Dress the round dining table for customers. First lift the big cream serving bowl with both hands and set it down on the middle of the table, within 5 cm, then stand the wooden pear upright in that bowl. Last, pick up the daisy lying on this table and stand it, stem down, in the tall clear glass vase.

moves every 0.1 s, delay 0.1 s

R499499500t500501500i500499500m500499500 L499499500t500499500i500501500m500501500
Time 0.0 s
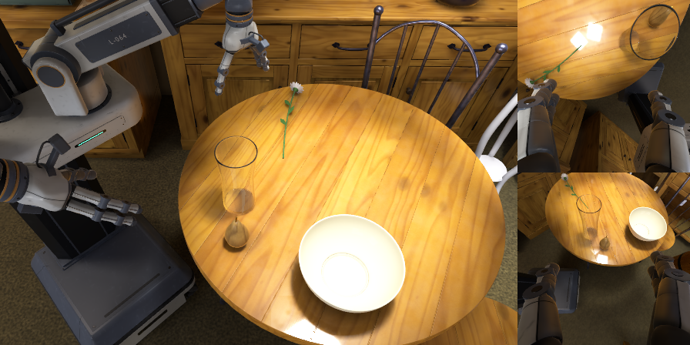C551 R433636350555573541571486431126t500425646i512574647m488574647e382600340 L490648449500600500428500431126t500575645i512426647m488426647e466596449

R506502499t500509500i500491500m500491500 L505501495t500491500i500509500m500509500
R516508498501502500500t500512500i500488500m500488500 L515505488499500499500t500488500i500512500m500512500
R529514496505506501500t500511499i500489499m500489499 L527509480497499498500t500489500i500511500m500511500
R539518495510511502500t500508499i500490499m500490499 L536512474494498497500t500492500i500511500m500511500
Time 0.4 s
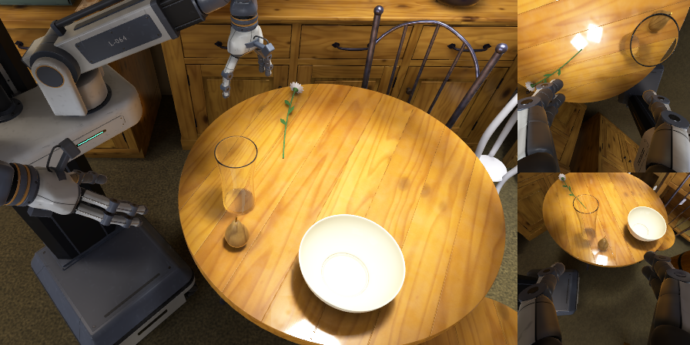C551 R438638350555573540569487429110t500435646i512563647m488563647e385601339 L494650445501600499428500431111t500565646i512436647m488436647e469597447

R543519495514516503500t500506500i500489500m500489500 L539512471492497496500t500494500i500511500m500511500
R542519495516519504500t500506500i500488500m500488500 L539511471490497495500t500494500i500511500m500511500
R540518495516520504500t500506500i500488500m500488500 L538511472489496495500t500494500i500511500m500511500
R540517495517520503500t500507500i500488500m500488500 L538511472489496494500t500493500i500511500m500511500
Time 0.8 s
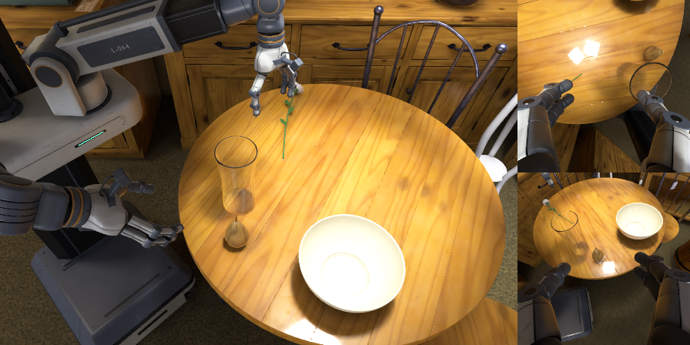C551 R456646347561568542551507414088t500444646i512549647m488549647e398609336 L511655433506599487431495428090t500556646i512450647m488450647e481601443

R540518495517521503500t500508500i500488500m500488500 L539511471489496494500t500492500i500511500m500511500
R540518494517521504500t500509500i500488500m500488500 L539510471489496494500t500492500i500512500m500512500
R540518495517521504500t500509500i500488500m500488500 L539511471489497494500t500491500i500512500m500512500
R541518494517521503500t500509500i500495500m500495500 L539512471489497494500t500491500i500506500m500506500
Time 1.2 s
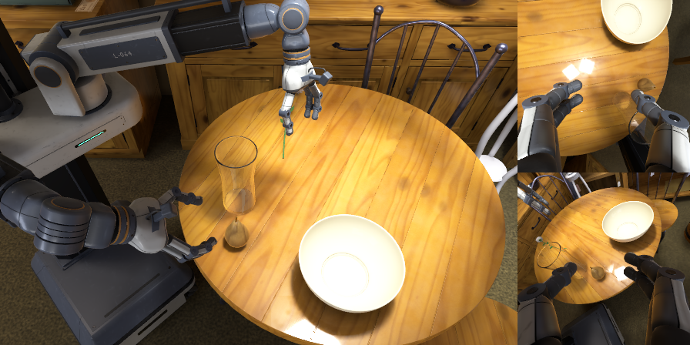C551 R472653345568562539527529408067t500452646i512537647m488537647e409619334 L526660422513596475434490425070t500548646i512461647m488461647e493606439

R541519495517521503500t500509500i500496500m500496500 L539512472489496494500t500491500i500505500m500505500
R541519494517521503500t500512500 L539513472489496495500t500489500i500504500m500504500
R541520494517522503500t500503499i500496499m500496499 L539513472489496495500t500499499i500502499m500502499
R541520494517522503500t500512498i500488498m500488498 L539514472490496494500t500492498i500509498m500509498
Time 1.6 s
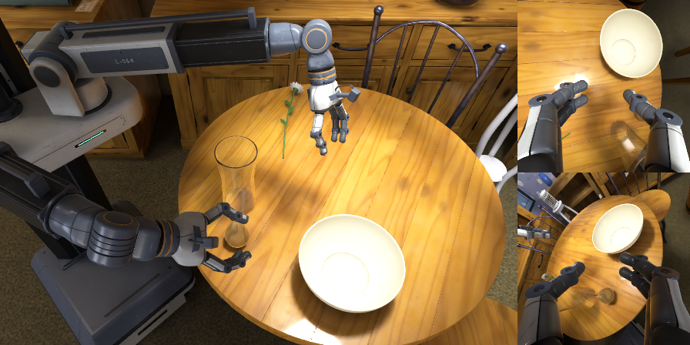C551 R492663342576557531494555417047t500466646i512530647m488530647e422628335 L546667407522589460437481424048t500535646i512470647m488470647e505614436

R541521495517521503500t500502500i500499500m500499500 L537516472490496494500t500495500i500501500m500501500
R541523495517520503500t500511498i500494499m500494499 L537517471489496495500t500492499i500504499m500504499
R540524496514517502500t500499501i500505501m500505501 L534520472491497496500t500486497i500508498m500508498
R537525496509512502500 L530522474494498496500t500500501i500497500m500497500
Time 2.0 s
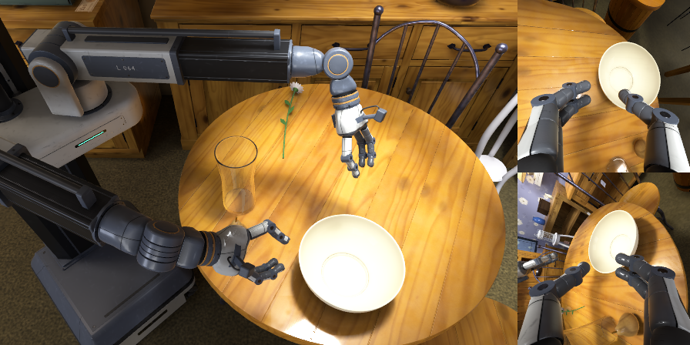C551 R508672340581555523471570435035t500472645i512524646m488524646e437637336 L560673396529581450440475424039t500530645i512474646m488474646e517624430

R530524497505507501500 L521521478t500504501i500495501m500495501
R520520498 L512518483
R509513500 L504512490
R502504501 L500504497
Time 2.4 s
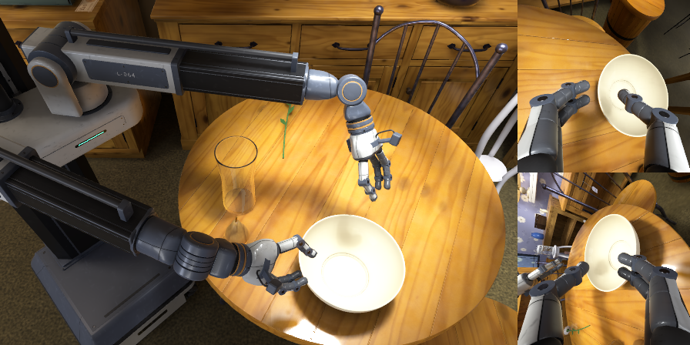C551 R522683338582554519462575446040t500470645i512528646m488528646e449647336 L571683386533578446440473425040t500529645i512472646m488472646e526634424

R499499501
L499498500499500500500
L499498500
hold
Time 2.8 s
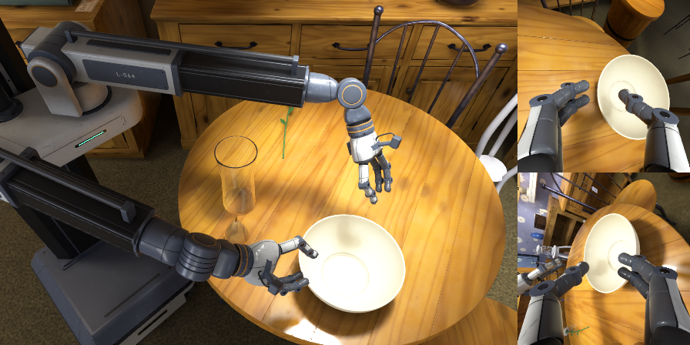C551 R523684339582554518462575446041t500470646i512528647m488528647e450648337 L571685385533577446440472425041t500530645i512472646m488472646e526636423

hold
hold
hold
R498496500 L498496500
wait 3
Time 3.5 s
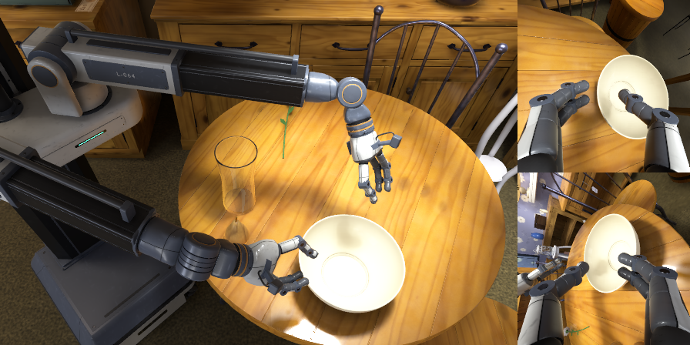C551 R523684339582554518462575446041t500470646i512528647m488528647e450648337 L571684385533577446440472425041t500530645i512472646m488472646e526635423

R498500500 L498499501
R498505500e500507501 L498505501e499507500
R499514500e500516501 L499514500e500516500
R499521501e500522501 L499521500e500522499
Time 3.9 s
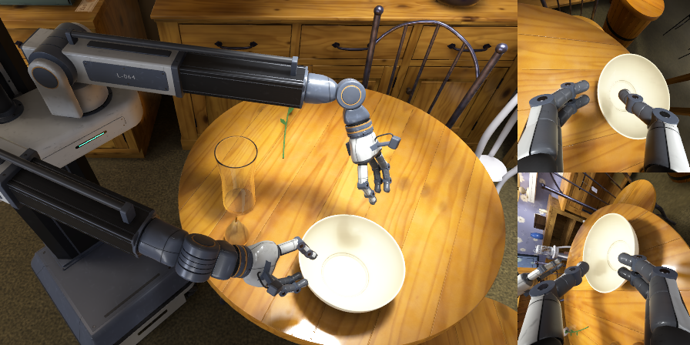C551 R522686339582554518462575446041t500470646i512528647m488528647e449649337 L571686386533577446440472425041t500530645i512472646m488472646e526636423

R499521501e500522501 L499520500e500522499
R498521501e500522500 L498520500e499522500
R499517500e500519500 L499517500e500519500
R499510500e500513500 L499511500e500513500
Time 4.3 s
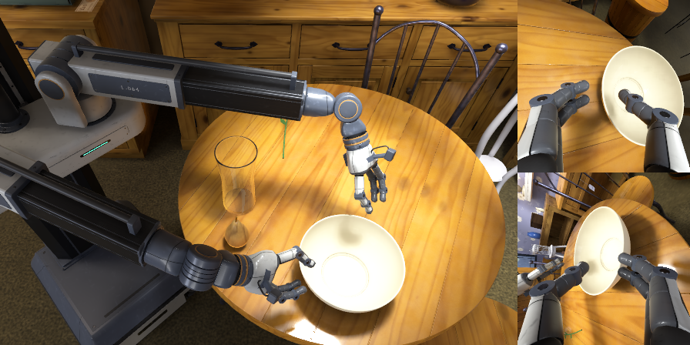C551 R523695339582554518462575446041t500470646i512528647m488528647e450659337 L571695386533577446440472425041t500530645i512472646m488472646e526646423

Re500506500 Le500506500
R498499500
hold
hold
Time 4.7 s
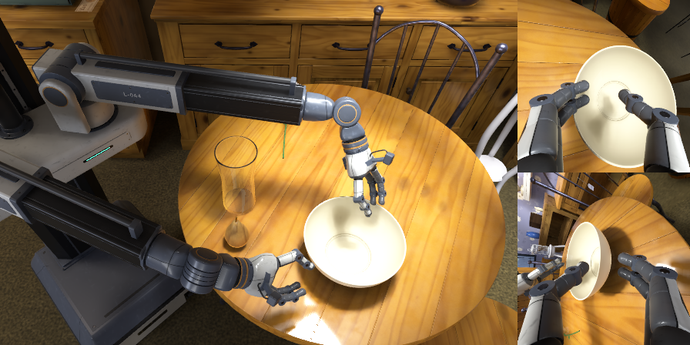C551 R523698339582554518462575446041t500470646i512528647m488528647e450662337 L571698385533577446440472425041t500530645i512472646m488472646e526650423

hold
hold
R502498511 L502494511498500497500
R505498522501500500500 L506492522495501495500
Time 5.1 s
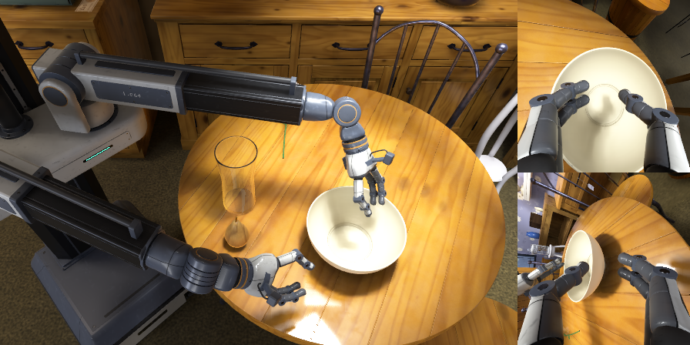C551 R523698339582554518462575446041t500470646i512528647m488528647e450662337 L571698386533577445440472425041t500530645i512472646m488472646e526649423

R507498530502500501500 L509494530493502493500
R508499532 L510499532492502492500
R508498529501499500500 L509503529493501492500
R506498523501499500500 L507504523495501494500
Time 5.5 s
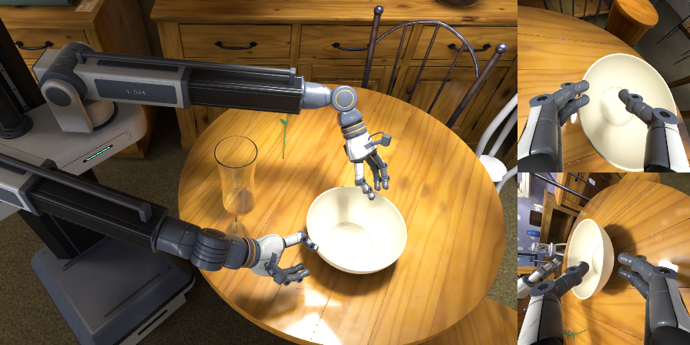C551 R526698350581555519462576447041t500470646i512528647m488528647e453662346 L575697396538569438436471429041t500530645i512472646m488472646e526653436

R502498512 L503503512497501497500
hold
L499498500
hold
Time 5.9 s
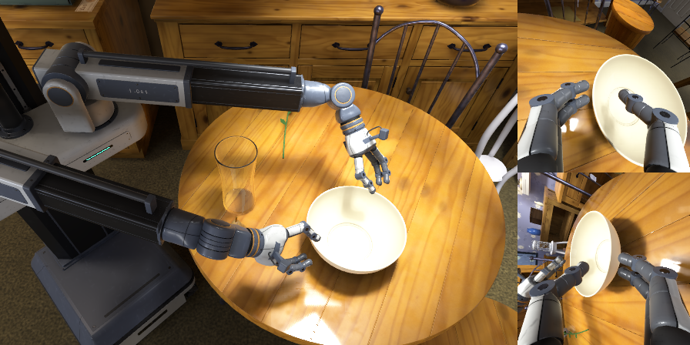C551 R528698356581555520462576448041t500470646i512528647m488528647e454662350 L577698403541563434434471431041t500530645i512472646m488472646e527657444

R499499502 L500498501
R502500510499501499500 L503501506500499500500
R506503517498501498500 L506505511500498500500
R509512515498501498500 L506515504500498500500
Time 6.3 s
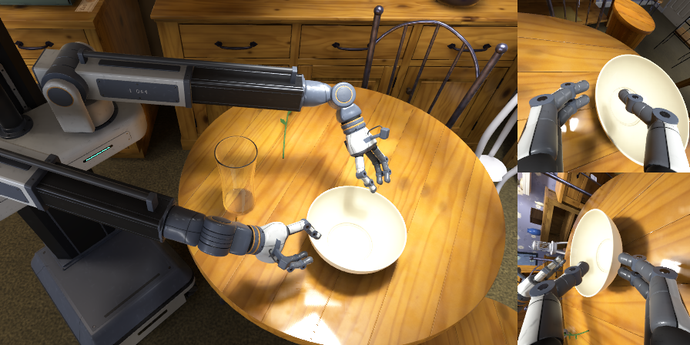C551 R529698359582554519462576447041t500470646i512528647m488528647e455662352 L578699404542564435435471430041t500530645i512472646m488472646e527657444

R511522508t500504500i500496500m500496500 L503523492500498500500t500496500i500503500m500503500
R511527503t500508500i500493500m500493500 L501528485t500489500i500510500m500510500
R510525502t500508498i500494499m500494499 L500526485t500494498i500505499m500505499
R507521502t500502500i500498500m500498500 L499521487t500499500i500501500m500501500
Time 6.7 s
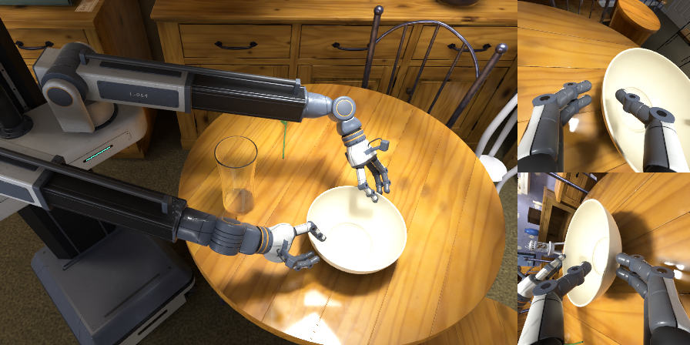C551 R534708362582554518463576447031t500475645i512524646m488524646e459670356 L580710401543564436436471429029t500523645i512477646m488477646e529665443

R505515501t500504500i500496500 L499515490t500497501i500504501m500504501
R502508501t500503501i500501501 L499508495t500498501i500503501m500503501
Rt500502500i500498500m500498500 Lt500496500i500504500m500504500
Rt500512496i500490497m500488497 Lt500492497i500506498m500506498
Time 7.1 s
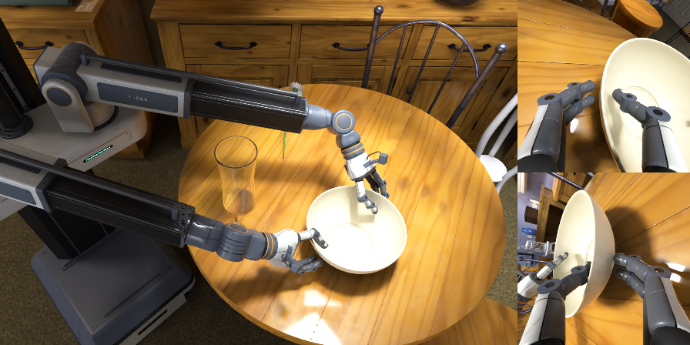C551 R536714362582553518463576447025t500480645i512522647m488523646e462676357 L580716398543564436436471429024t500521645i512480647m488480647e529672439

Rt500503500i500497500m500497500 Lt500484494i500512496m500512496
Rt500502501i500497501m500497501 Lt500497501i500504501m500504501
Rt500495501i500503501m500498501 Lt500501503i500497501m500501502
L498497499t500502503m500501502
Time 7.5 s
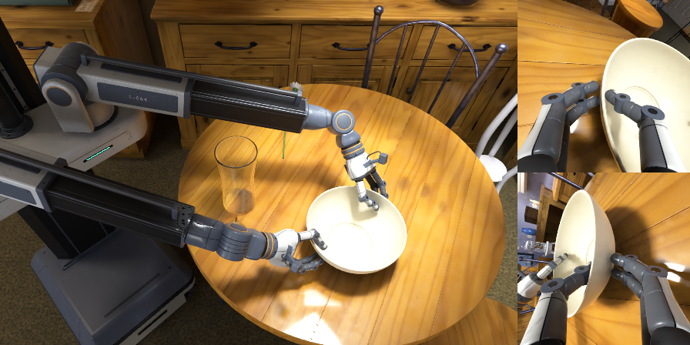C551 R536714363582554518463576447016t500484645i512517647m488518646e462676357 L580716398543564436436471429009t500512644i512484646m488487646e529672439

Rt500497500m500495500 Lt500497501m500504500
Rm500496500 Lt500496500m500505500
Rm500496500 Lt500495500m500505500
Rt500501500i500499500m500499500 Lt500495500m500505500
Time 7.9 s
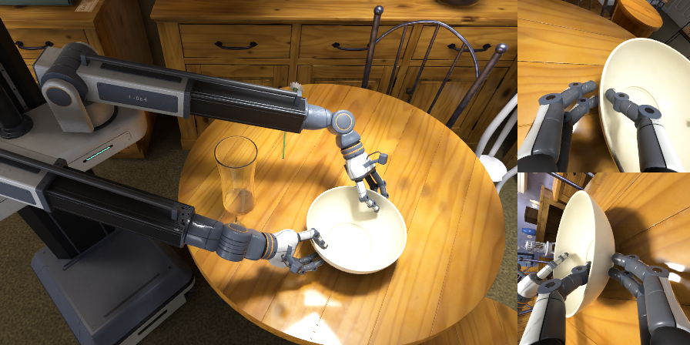C551 R536714362582553518463576447018t500480645i512519646m488514647e462676357 L580716398543564436436471429008t500511645i512481646m488490647e529672439

Rt500505499i500496499m500497499 Lt500497500m500502499
Rm500496498 Lt500490495i500508498m500509496
Rt500504499i500496499 Lt500481488i500516494m500517491
Rt500504499i500496499m500495498 L499498500t500476484i500521492m500522488
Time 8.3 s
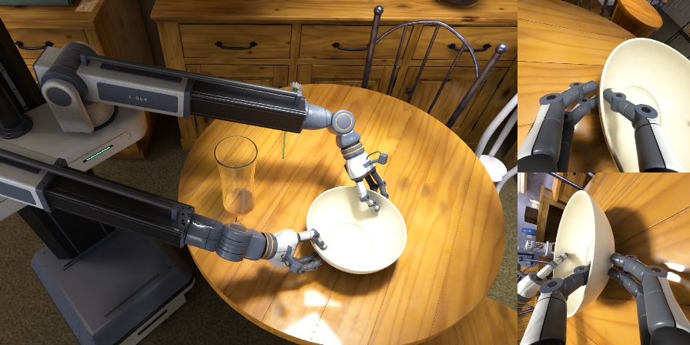C551 R536714362582554518463576447014t500484645i512517646m488513646e462676357 L580716398543564436436471429003t500507645i512483646m488491647e529672439

Rm500494498 Li500519492
Rt500505498i500496499m500493498 Lt500477485i500519492m500522488
Rt500505498i500495499m500492498
Rt500506498m500491497
Rt500506498i500494498m500490497
Rt500507498m500490496
Rt500508498i500493498m500489496
R499496501500500499500t500508497i500493497m500488495 L499497501
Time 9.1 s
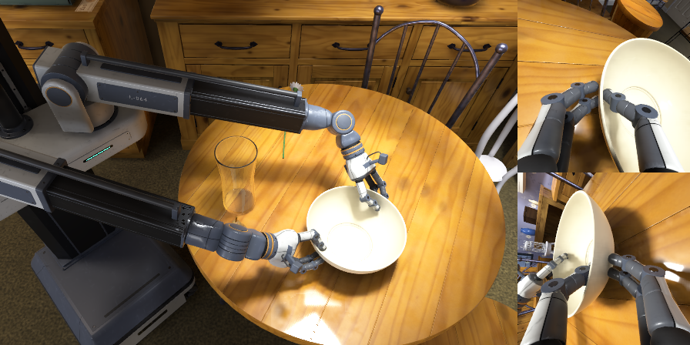C551 R536714362582554518462576447009t500486644i512514646m488512646e462676357 L580716398543564436436471429000t500506644i512485645m488492646e529672439

R499491502t500509496i500492497 L498491502
R499484504t500509496m500487494 L498484505
R498475508t500509496i500490496m500485494 L497476509
R497470513500498499500 L496470514500499499500
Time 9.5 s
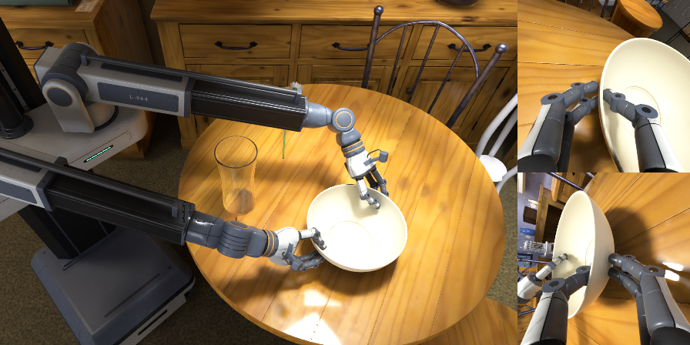C551 R536713363582554518462575446008t500488643i512514646m488512647e462674358 L580715398543564436436471429000t500506644i512485645m488492646e529669440

R497467519500496499500t500509496i500489495m500484493 L493468523500497500500
R498467524500495498500 L491468531500495500500
R498472529501493498500t500511496i500488495m500483493 L490474537500494500500
R498479532501493498500t500511495i500487495m500482492 L489480541500494500500
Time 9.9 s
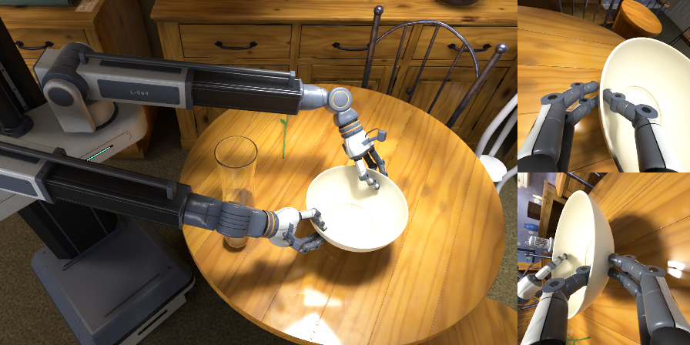C551 R536702369581555520463575445007t500488643i512514645m488512646e462663363 L579703406545564437438471427000t500506644i512485645m488492646e525659446

R499486534501493498500 L489488543500493500500
R499492536501492498500t500512494i500486494m500480491 L489493545499493500500
R498500536501492498500 L488501544500493500500
R498507536502492497500t500513494i500485493m500479490 L488508543500493500500
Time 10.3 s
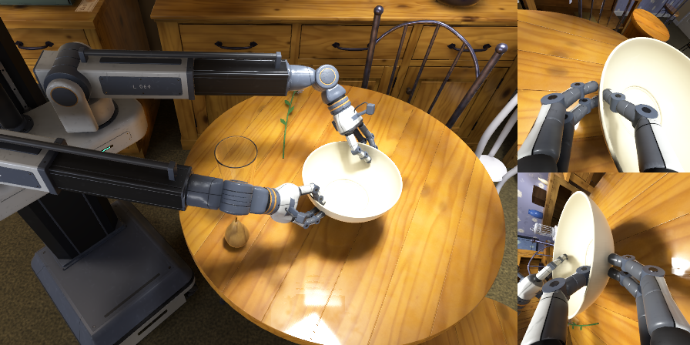C551 R536695385579555529470575441006t500489643i512514646m488512646e463659371 L574697426552563442447471420000t500505644i512485645m488492646e517655460

R499515533502492497500 L488516540500494500500
R499519529501493498500t500514493i500484492m500477489 L489521536500494500500
R499522524501494498500 L491524528500495500500
R498523519t500516493i500483492m500476489 L494524521500497500500
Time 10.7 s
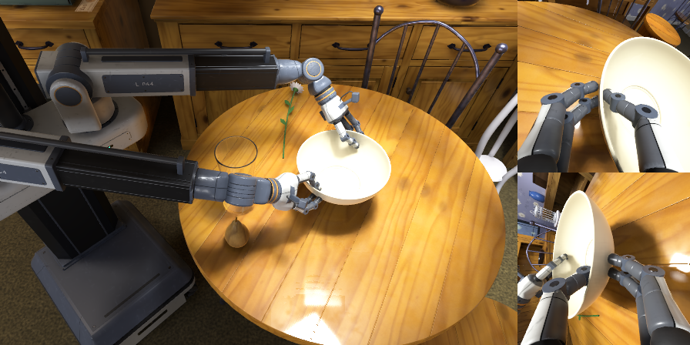C551 R536702399576554537476575438006t500489642i512513645m488512646e465665378 L570703444557563448455471416000t500505644i512484645m488492646e510661472

R498520513502497498500 L496523514
R497517510t500516492i500481491m500475487 L497519509
R497512506 L498514505
R497508504 L498509503t500478486i500520491m500523488
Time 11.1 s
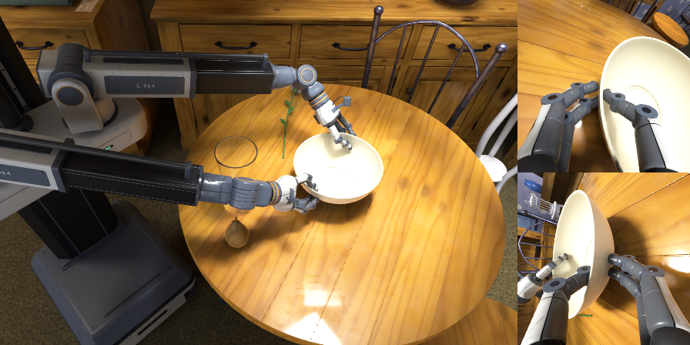C551 R536712405575554539479575438006t500490642i512513645m488512646e466674382 L569714451559563449457471414000t500505644i512484645m488492646e508669477

L498504501
R498500502
hold
hold
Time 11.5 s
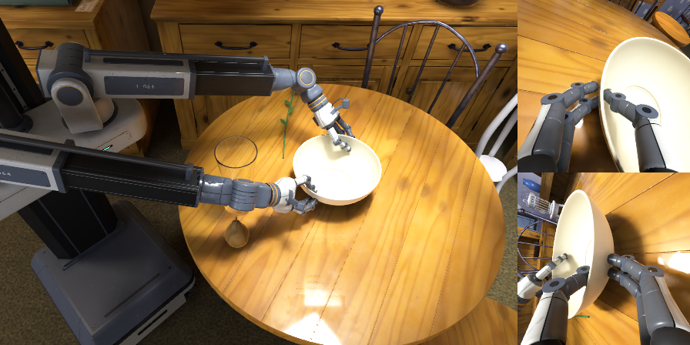C551 R536714406575554539478575438005t500489642i512512645m488512646e466676383 L569716452559563449457471414000t500506644i512485645m488493646e508672478

R499497500501499498500 L499498500500500500500
hold
hold
hold
R498497500501499498500 L499497500
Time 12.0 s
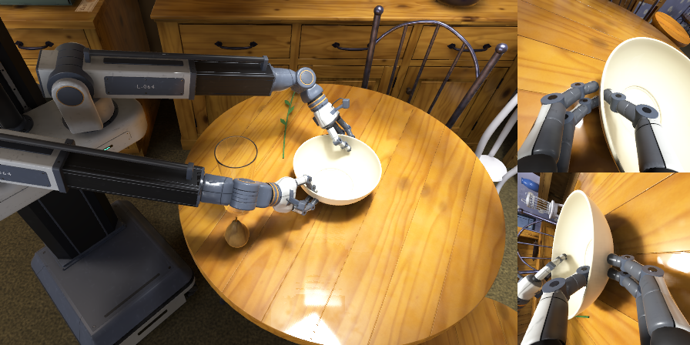C551 R536714406574555539478575437005t500489642i512512645m488512646e466676383 L569716452559563449457471414000t500506644i512485645m488493646e508672478

hold
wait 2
R498497500501499498500 L499497500
hold
Rt500515494i500482491
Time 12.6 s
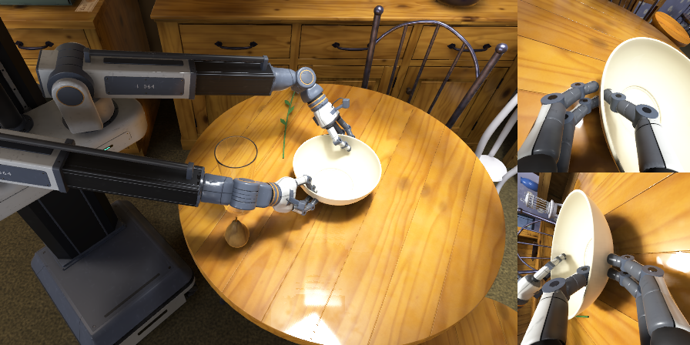C551 R536714406574555539477574437004t500490642i512512645m488511646e466676383 L569715452559563449457471414000t500506644i512485645m488493646e508671478

hold
hold
R499498500500500500500t500508496i500490495m500486494 L499498500t500487493i500511496m500513494
Rt500501500i500499500m500499500 Lt500499500i500501500m500501500
Rt500498500i500502500m500502500 Lt500501500i500499500m500499500
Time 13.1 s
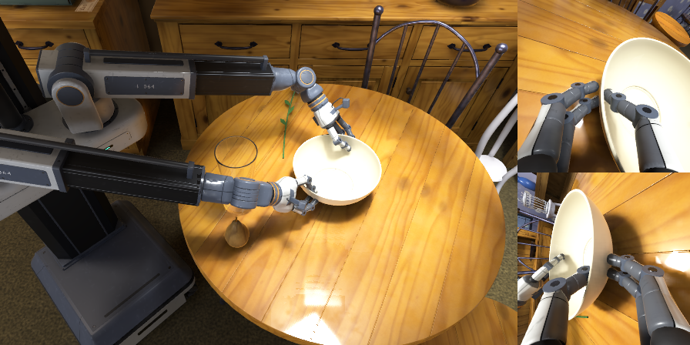C551 R536715406573557538476573436004t500490642i512512645m488511646e466675383 L569715452559563449457471414001t500507644i512485645m488493646e508671477

Rt500497500i500502500m500503500 Lt500502500i500498500m500498500
Rt500497500i500503500m500504500 Lt500503499i500497499m500497499
Rt500492500i500507500m500510500 L498498500t500510500i500493500m500491499
Rt500488502i500509501m500510501 Lt500515501i500487501m500485500
